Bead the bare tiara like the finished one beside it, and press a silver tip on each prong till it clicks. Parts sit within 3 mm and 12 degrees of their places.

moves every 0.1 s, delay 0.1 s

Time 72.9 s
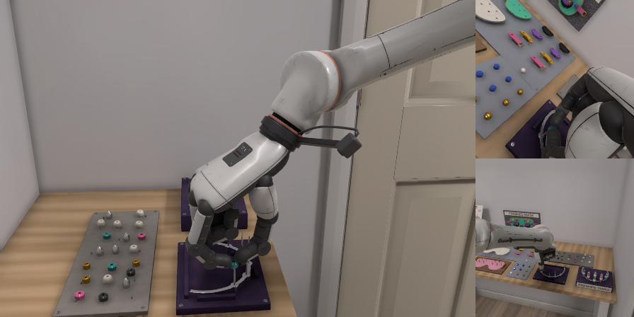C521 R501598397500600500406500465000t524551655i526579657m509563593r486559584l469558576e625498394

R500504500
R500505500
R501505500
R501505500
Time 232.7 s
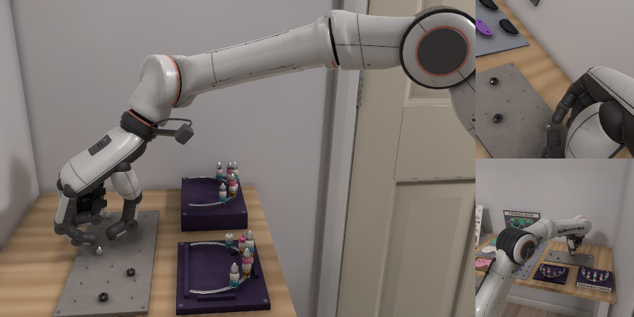C521 R446605423500600500410500456002t524549654i526584657m508562605r486557594l470555584e571520411

R499507497
R501503499t500505500i499495500m501500500
R501501500
R501500500
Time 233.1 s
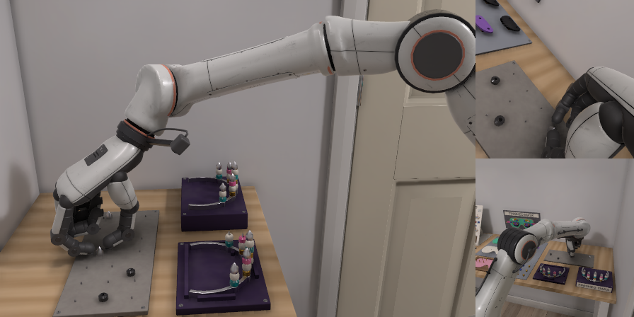C521 R445608422500600500410500456001t524550654i526583657m508562605r486557594l470555584e569521411

Rt500503501i500495500
Ri501495500
Rt500499500i500498499
Rt501503497i501497497m500500498r499500498l500501498
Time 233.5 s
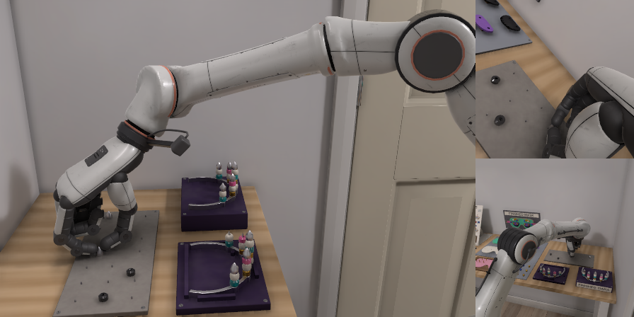C521 R445608422500600500410500456000t524554656i526579658m509562605r486557594l470555584e569521411

Rt501506495i501495495m500500495r499500496l501500496
Ri501494497r500500496l501501496
R501495500t501508496i501493497m500500495r500500496l501501496
R501489500m500500496r500500496l501501496
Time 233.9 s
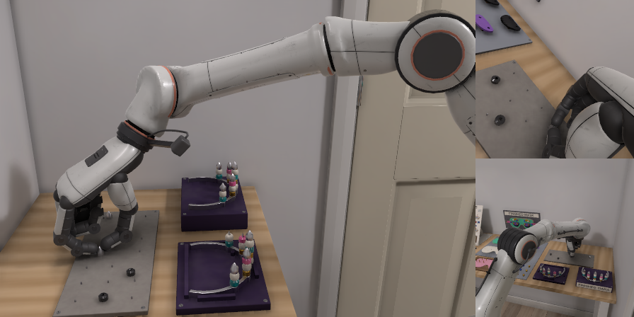C521 R445609422500600500410500456000t524553654i526579656m509562601r486557590l470556581e569521411

R506483499m500500496r500501496
R515480499m500500496r500501496l500501497
R527480499m500500496r500501496l500501497
R538482498500501500500m500500496r500501496l500501497
